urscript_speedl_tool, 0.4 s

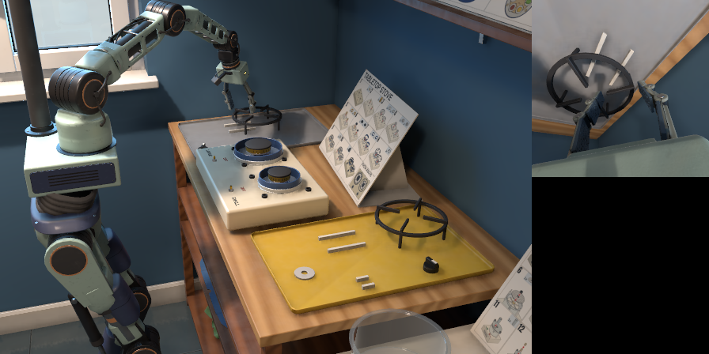R -96 761 2131, 16 94 31, -89 0 45, 76. Base. Camera 1667, 0 44 90, 100 1 0

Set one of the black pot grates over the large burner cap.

speedl(in_tool([0.004, 0.000, 0.011, 0.00, 0.00, 0.00]), a=5)
rq_move(114)
set_base([0.000, 0.000, 0.000])
